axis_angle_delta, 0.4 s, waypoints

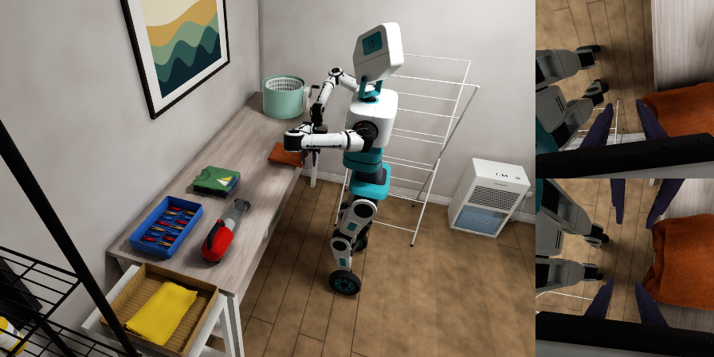R 320 -97 32, -7 19 -98, 100 1 -7, 44. L 320 40 34, -7 -18 -98, 100 0 -7, 49. Base. Camera 25 1518 1111, 27 -73 -62, -94 -35 0

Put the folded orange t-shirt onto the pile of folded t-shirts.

right position: 0.2 0.0 0.2; rotation: -0.21 -0.91 -0.37 1.3
left position: 0.2 -0.1 0.3; rotation: 0.25 -0.97 0.00 1.5; gripper: 4.9
base: 0.0 0.0 0.0
